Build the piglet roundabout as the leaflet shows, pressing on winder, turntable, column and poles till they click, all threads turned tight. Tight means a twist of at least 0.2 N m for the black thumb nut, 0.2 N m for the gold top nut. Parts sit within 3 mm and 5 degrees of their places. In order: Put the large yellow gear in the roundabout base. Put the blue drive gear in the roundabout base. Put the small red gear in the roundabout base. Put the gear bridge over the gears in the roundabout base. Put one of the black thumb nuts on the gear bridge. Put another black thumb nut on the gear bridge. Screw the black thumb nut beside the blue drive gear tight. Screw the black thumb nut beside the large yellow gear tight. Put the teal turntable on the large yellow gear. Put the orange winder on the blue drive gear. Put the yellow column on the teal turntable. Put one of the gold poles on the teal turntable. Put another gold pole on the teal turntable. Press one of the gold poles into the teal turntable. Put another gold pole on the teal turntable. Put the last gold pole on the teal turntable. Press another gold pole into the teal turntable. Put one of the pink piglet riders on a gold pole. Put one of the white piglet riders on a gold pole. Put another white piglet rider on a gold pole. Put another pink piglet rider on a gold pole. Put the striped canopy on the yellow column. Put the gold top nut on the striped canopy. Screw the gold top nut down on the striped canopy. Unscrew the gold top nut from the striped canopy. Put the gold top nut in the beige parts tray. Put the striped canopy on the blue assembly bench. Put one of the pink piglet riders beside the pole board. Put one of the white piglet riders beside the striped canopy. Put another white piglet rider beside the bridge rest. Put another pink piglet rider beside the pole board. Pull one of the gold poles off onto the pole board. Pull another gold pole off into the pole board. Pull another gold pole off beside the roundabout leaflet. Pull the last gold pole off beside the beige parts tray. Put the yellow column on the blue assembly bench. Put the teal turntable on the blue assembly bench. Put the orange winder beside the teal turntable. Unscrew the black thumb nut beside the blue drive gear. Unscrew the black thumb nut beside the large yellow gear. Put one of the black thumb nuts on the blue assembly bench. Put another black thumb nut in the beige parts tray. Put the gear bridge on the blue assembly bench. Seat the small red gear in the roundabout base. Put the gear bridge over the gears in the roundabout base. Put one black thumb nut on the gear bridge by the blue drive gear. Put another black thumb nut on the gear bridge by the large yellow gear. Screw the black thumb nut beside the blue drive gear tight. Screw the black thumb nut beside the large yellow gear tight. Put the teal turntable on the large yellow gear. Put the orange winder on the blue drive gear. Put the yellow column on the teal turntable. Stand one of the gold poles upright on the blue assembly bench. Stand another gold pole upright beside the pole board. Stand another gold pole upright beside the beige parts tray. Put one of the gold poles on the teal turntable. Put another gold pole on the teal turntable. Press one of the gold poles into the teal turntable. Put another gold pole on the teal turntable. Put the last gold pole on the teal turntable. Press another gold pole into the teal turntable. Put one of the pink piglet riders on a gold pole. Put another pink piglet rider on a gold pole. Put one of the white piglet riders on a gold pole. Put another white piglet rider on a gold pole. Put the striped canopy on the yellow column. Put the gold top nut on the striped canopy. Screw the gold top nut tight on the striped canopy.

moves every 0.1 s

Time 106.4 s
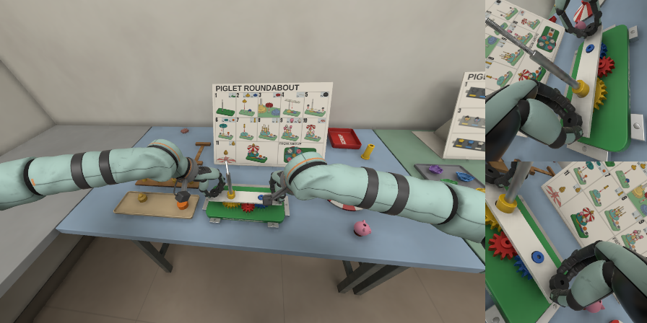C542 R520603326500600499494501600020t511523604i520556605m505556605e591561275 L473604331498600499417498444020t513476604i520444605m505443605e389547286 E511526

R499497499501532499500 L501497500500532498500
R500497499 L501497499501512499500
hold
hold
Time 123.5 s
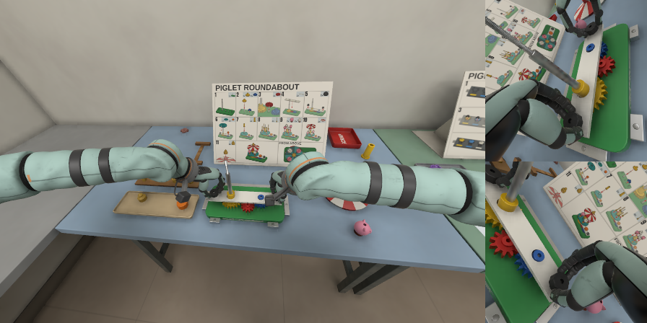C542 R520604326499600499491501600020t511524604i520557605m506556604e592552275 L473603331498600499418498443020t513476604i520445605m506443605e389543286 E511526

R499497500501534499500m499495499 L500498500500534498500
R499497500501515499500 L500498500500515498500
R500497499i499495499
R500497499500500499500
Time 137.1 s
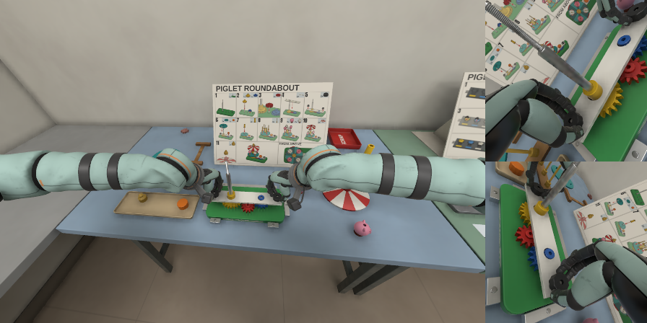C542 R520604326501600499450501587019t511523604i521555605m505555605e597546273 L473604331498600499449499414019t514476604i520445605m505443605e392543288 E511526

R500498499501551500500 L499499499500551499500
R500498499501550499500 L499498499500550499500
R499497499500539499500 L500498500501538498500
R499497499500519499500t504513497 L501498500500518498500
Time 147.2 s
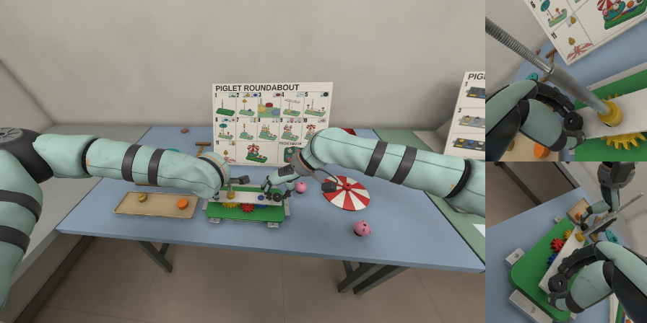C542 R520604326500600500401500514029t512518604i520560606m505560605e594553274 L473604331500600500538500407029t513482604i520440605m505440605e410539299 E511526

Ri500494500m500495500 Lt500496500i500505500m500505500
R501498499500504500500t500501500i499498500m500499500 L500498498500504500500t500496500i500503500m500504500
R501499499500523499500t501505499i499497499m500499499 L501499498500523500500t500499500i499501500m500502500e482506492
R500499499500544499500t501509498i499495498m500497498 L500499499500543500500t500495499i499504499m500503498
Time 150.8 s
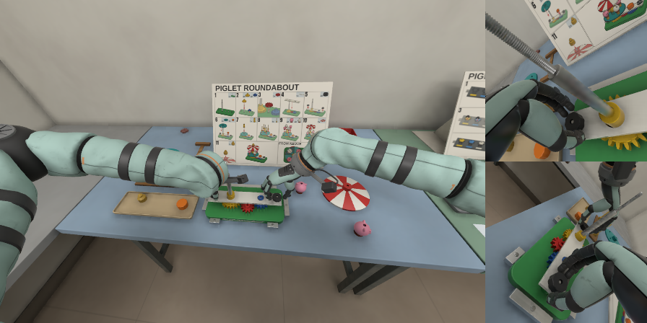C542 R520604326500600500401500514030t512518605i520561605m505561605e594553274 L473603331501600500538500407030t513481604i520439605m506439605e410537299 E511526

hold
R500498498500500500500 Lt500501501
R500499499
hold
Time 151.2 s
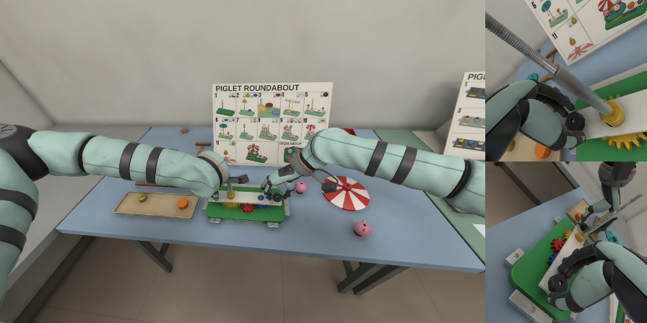C542 R520604326500600500401500514030t512518605i520561605m506561605e595553274 L473604331500600500538500407031t513482605i520439605m506439605e410537299 E511526

L501499499
hold
L500499499
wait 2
Rt500504500i500496500m500496500 L500498498t500495500i500504500m500504500
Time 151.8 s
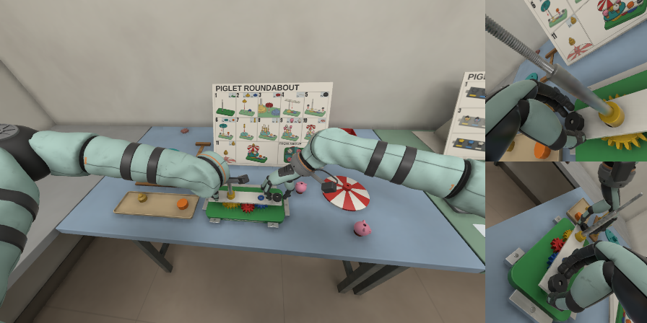C542 R520604326500600500401500514030t512518605i520561605m506561605e595553274 L473604331500600500538500407031t513482605i520439605m506439605e411537299 E511526

R500498498t500505500i500494500m500495500 Lt500493500i500506500m500506500
Rt500505500m500494500
R500498499500504500500t500501500i500499500m500499500 L500499499500503500500t500497499i499502499m500501499
R501499499500523499500t501506499i499498499m500498499 L500499499500522500500t500493498i499503499m500503499
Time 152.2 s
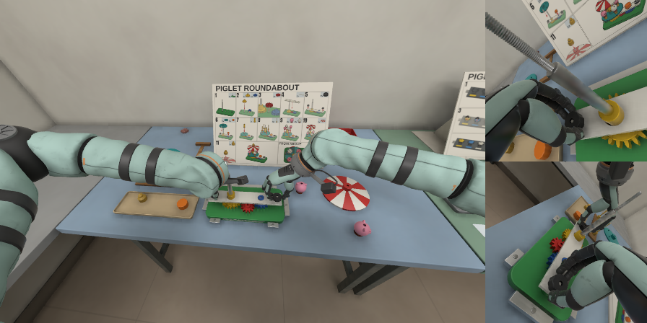C542 R520604326500600500402500521023t512521605i520556606m506556606e595552274 L473604331500600500531499405022t513478605i520443605m506442605e410537299 E511526

R501499499500543499500t501511497i499496498m500497498 L500499498500543500500t501488496i499505498m500505498
R499498498500550500500t501513496i499493498m499494497 L499498498500551500500t501487496i499506499m500506498
R499498497500550500500t502511497 L499498499500551500500m499507497
R499498498500549500500t503512497i499492498m500493498 L499499499500550499500t499489497i499507499
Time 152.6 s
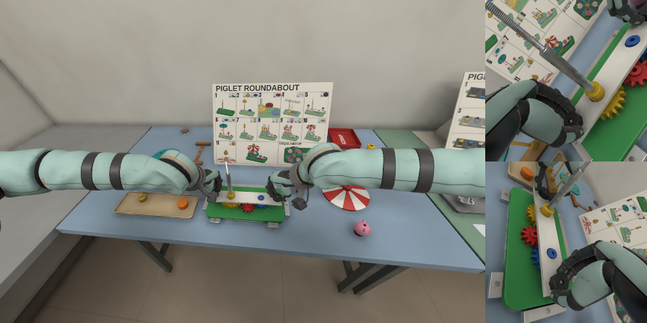C542 R520604326501600498442502582020t511523604i520556605m505556605e597540272 L473604331499600499458498409019t514475604i520444605m505443605e395541290 E511526

R499497499501549500500 L499499499500549499500e482497485
R499497499501549500500 L499498499500549499500
R499498499501548500500 L499498500500548499500
R499497499501540499500 L500498500500540499500e501514503
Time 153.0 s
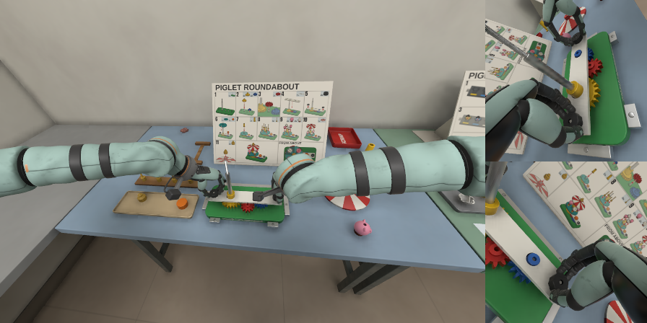C542 R520604326499600499511501599020t511523604i520555605m506555605e586535277 L473604330499600500409499459019t514476604i520444605m505443605e390540286 E511526

R499497499501522499500 L500498500500521498500
L501498499500506499500
hold
Rt505513497i499494499m499494498 Lt498490497i500505498m501505499
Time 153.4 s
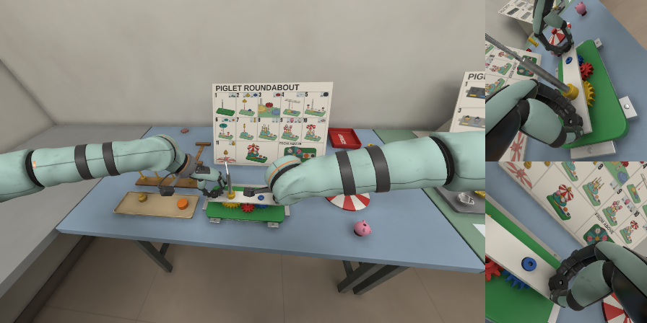C542 R520604326499600500522500597020t511523604i520555605m506555605e581533279 L473604331500600500405500470019t514476604i520445605m505444605e390544287 E511526

R500497498500499499500t503508498i499496499m499497499 L500498499500499500500t499494498i500503499m500503499
R500497498500496499500t500501500i500499500m500499500 L500498499500496500500t500499500i500501500m500501500
R499498499500487500500t499499500i500500499m501501500 L500498499500488500500t500501500i499499500m499499500
R499498499500471500500t499498500i500501500m501502500 L500498499500471500500t500501500i499498500m500499500
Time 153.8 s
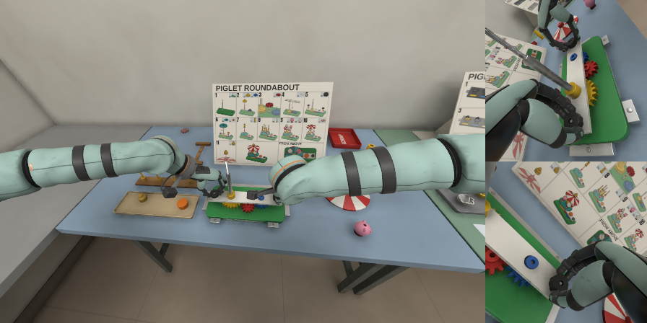C542 R520604326500600500507500600023t511521605i520556605m506557606e583534278 L473604331499600499410499456022t513477604i520443606m505442605e390543286 E511526

R501498498500457500500t500498500i500502500m500502500 L500499498500457501500t500502500i499498500m500498500
R501499498500450501500t500498500i500503500m500502500e531512486 L501498498500451500500t500503500i500498500m500498499
R501499499499449501500t500497500i500503500m500503499 L501498500501448499500i500498500m500497499
R501499500500450501500 L501498500501449500500
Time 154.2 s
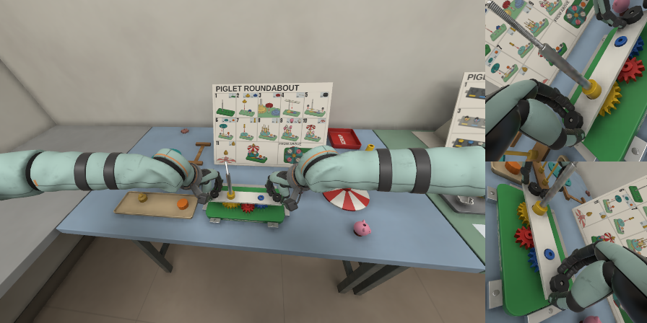C542 R520604326501600499438502578028t511519604i520559605m506560605e595538273 L473604331500600499464499407028t513480604i520440606m505439604e392541289 E511526

R501498500501451501500e510528497 L501498500501451500500t500502500i500498500m500499500
R501498500500451501500t501499500i500501500 L501498499501450500500t500502500m500501501
R501499499499451501500i500501500 L501498499500451501500
R500498499500467502500t502500500 L501498498500468502500
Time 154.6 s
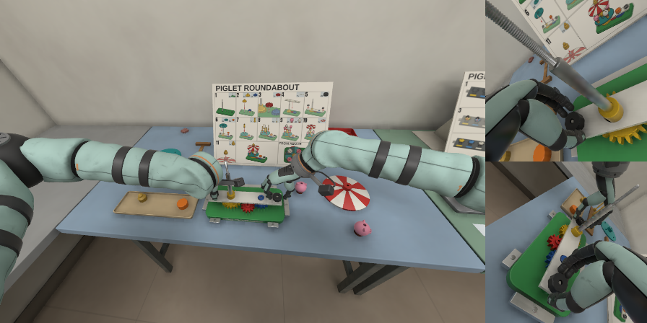C542 R520604326501600500402501519030t511518604i520560605m506561605e595550273 L473604331501600500533500406030t513482604i520439606m505439605e407540298 E511526

R499498498500488502500i500501500 L501498498500488502500m501500500
R499498497500498500500
R499498498
L500499498500500500500
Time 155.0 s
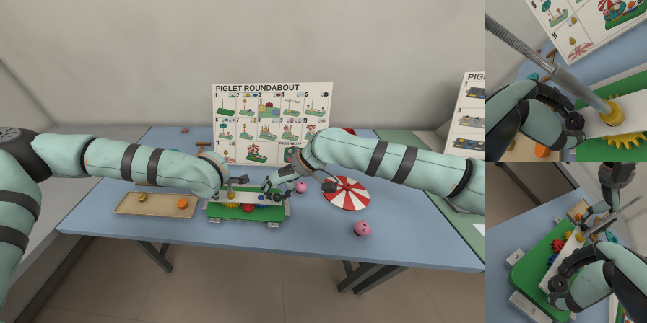C542 R520604326500600500401500513031t513518604i520561605m506561605e595552274 L473604331500600500538500408030t513482604i520439606m506439605e410539299 E511526

L500499499t499501500
Rt500505500i500495500m499496500 Lt499495500i500506500m500505500
R501499499
Rt500505500i500495500 L500499499i500506500m500505500
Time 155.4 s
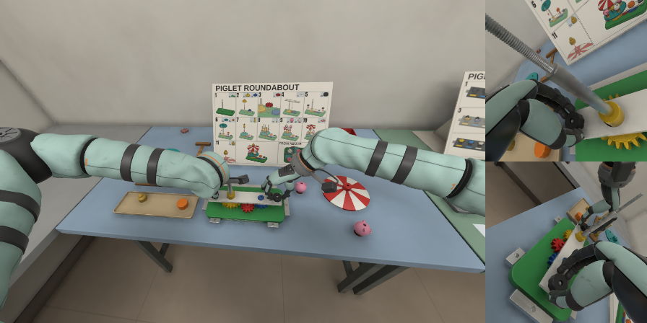C542 R520604326500600500401500514024t513521605i520557605m505558605e595552274 L473604331500600500538500408023t512478604i520443606m506443605e410539299 E511526

R500499499t500504500i500496500m500496500 Lt501500500i500502500m500501500
R500500499500511500500t500502499i499499500m501500500 L500499498500510500500t501495499i500503499m500502499
R500500500500532499500t501507498i499497499m500498499 L500499498499532500500t501490497i499506498m499504498
R500499499500547499500t501511497i499496499m500497499 L500499499500547500500t501487497i499507498m499505498
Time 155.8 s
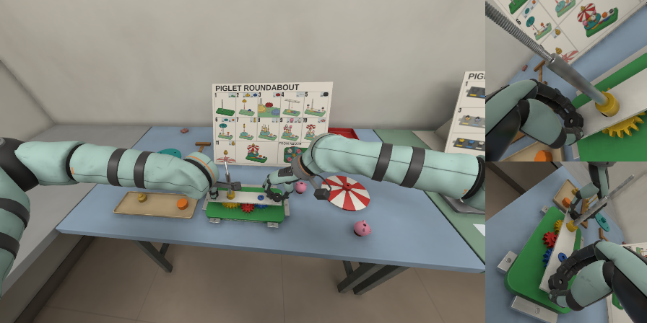C542 R520604326501600500411502545021t512522604i520556605m505556604e596549273 L473604331500600499507499400020t513476604i520444605m505444605e404541297 E511526

R500498498500550500500t502513497i499494498m500496499 L499499499501551500500t500489497i499507498m500506498
R499498497500550501500i499493498m500496499 L499499499500551500500t500489497i499508498m500506498e470500478
R499498498500551501500t503512497i499492498m500495499 L500499499499551499500
R499498499501551500500t504512497 L500499498499551499500
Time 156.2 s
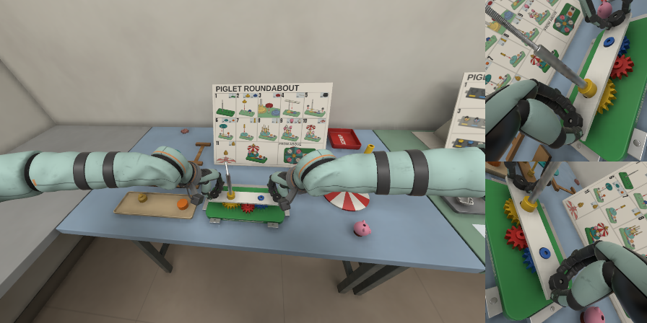C542 R520605326500600499467501594019t511524604i520556605m505555605e594538274 L473605331498600499435498424019t512476604i520444605m505444605e392542288 E511526

R499498499501550499500 L500499498500550499500
R499498499501547499500 L500499499500547499500
R499497499501531499500 L500498500500531498500
R499497499500512499500 L501498499500512498500
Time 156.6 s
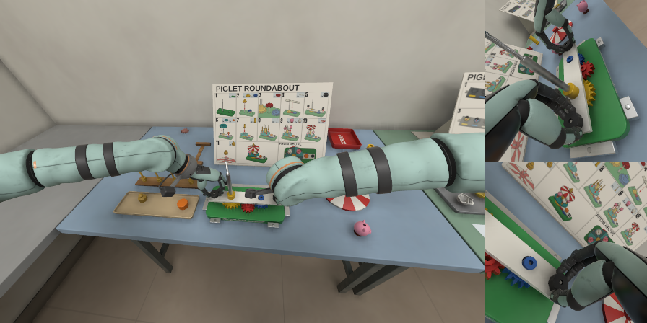C542 R520604326500600500521500598019t510523604i520555605m505555605e582533279 L473604331500600500405500469019t513476604i520445605m505444605e391543287 E511526

Rt506513496 L501498499
hold
hold
hold
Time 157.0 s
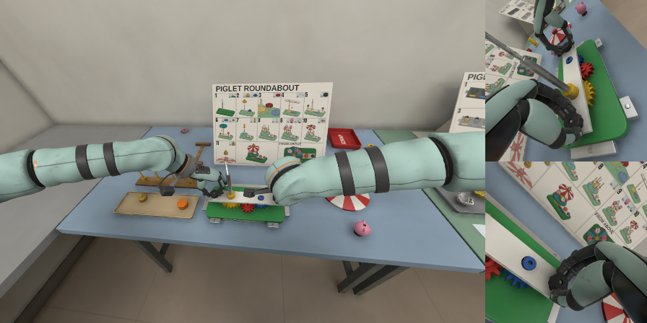C542 R520604326500600500522500597019t511523604i520555605m505555605e581533279 L473604331500600500405500470019t512477604i520445605m505445605e390544287 E511526

R499498499500500500500
L500497498
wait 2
R499498499500497500500t504508498i499496499m500498499 L500497498500497500500t500493498i499504499m500503499
R499498499500491500500t501501500i500499500m500499500 L500498499500492500500t500499500i500501500m500501500
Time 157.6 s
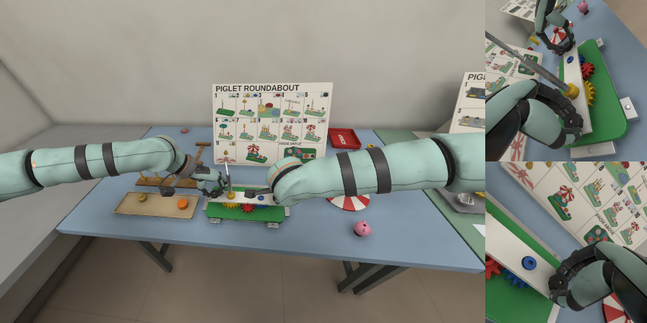C542 R520604326499600500519500598020t511522604i520555605m505555605e582533279 L473604331500600500406500467020t512477604i520445605m504444605e390543286 E511526

R499498499499476500500t500499500i500501500m500501500 L500498499500476501500t500501500i500499500m500499500
R499498499499460500500t500499500i500502500m500502500 L500498498500460501500t500502500i500499500m500499500
R500499498500452500500t500499500i500502500m500502500 L500498498501452500500t500502500i500498500m500498500
R501499498500449500500t500498500i500503500m500502500 L500498499501449500500t500503500i500498500m500498500
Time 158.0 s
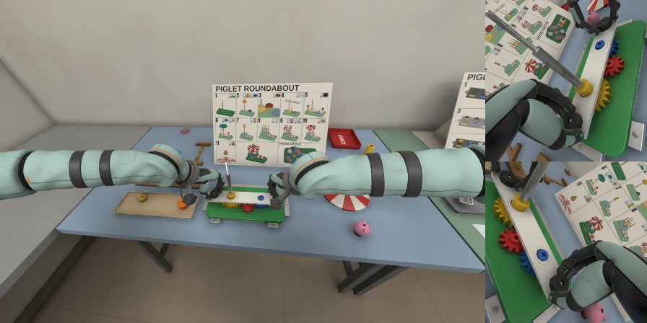C542 R520605326501600499460501591024t511521604i520558605m505558605e592538275 L473604331499600499441499419025t512479604i521442606m505441605e390541287 E511526

R501499499500449500500t500497500i500503500m500503500 L500498500501449500500i499498499m500498499
R500498501500451501500e510521496 L501498500501451500500
R501498501500451501500i500502500 L501498499501451501500m500500499
R501499499499449501500m500501500 L501498499501449501500t501501500i500498500m500500501e544490525
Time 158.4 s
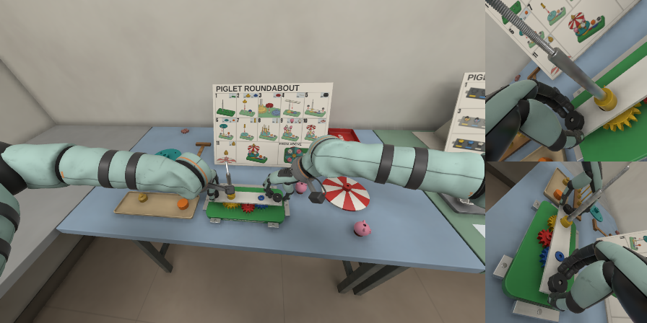C542 R520604327502600500408502539030t511518604i520560605m505560605e597546273 L473604331501600499514499401028t512481604i520440605m505440604e401541295 E511526

R500498498500461502500t501500500 L501498499501462501500
R499498498500482503500t501500500 L500498499501483502500t501501501m501500501
Lt500501500m501500500
Lt500501500
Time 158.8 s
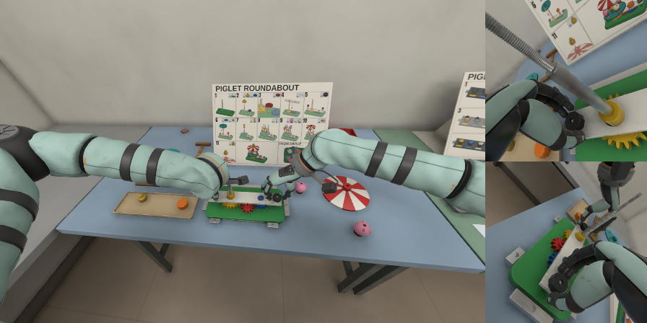C542 R520604326499600500401499514030t512518604i520561605m505561605e595553274 L473604331500600500538500407030t513482604i520439605m505440605e410537299 E511526

L500498499500500500500
hold
Rt500503500i500496500m500497500 Lt500497500i500502500m500504500
R500498498500500499500t500504500i500495500m500495500 L501499499t500496500i500504500m500505500
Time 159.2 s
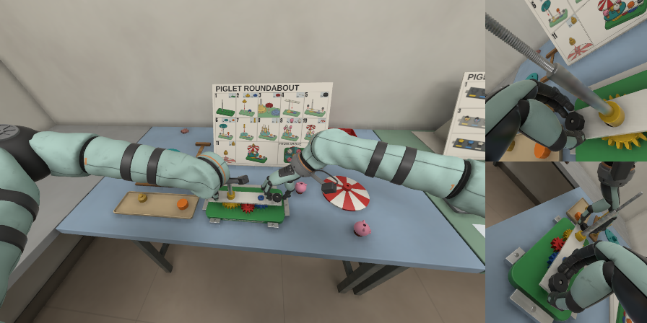C542 R520604326500600500401500514027t512519604i520559605m505559605e595553274 L473604331500600500538500407028t513481604i520440605m506441605e410537299 E511526

R499497498t500504500i500495500 L501499499499500500500t500496500m500505500
Rt500504500i500496500m500496500 Lt500496500i500504500m500504500
R500499499500505500500t500501500i500499500m500499500 L500499499500505500500t500496500i500504500m500500499
R500499499500525499500t501506499i499497499m500498499 L500499499500525500500t500499500i500499500m500502499
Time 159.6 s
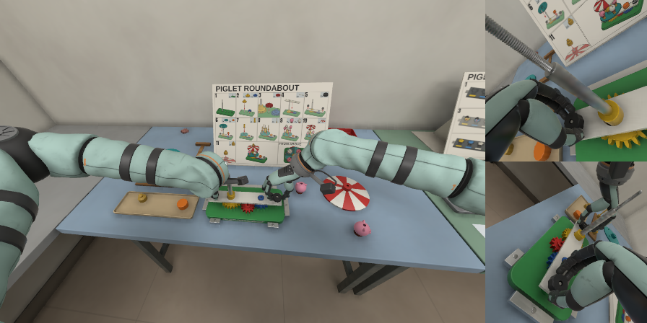C542 R520604326501600499403501523023t512521605i520556606m505556605e595552274 L473604331500600499530499405022t513478605i520444605m505443605e410538299 E511526

R501499499500545499500t501511497i499495498m500496498 L500499498500544500500t500495499i500501500m500504499
R500498498500550500500t502513497i499493498m500495498e503471497 L499498498500550500500t501491497i499503499m500507498
R499498498500549500500t501513497i499492498m500494498 L500498499500551500500t501488497i499505499m500508498
R500498498500550500500t502512497 L501499499500551499500m500508497
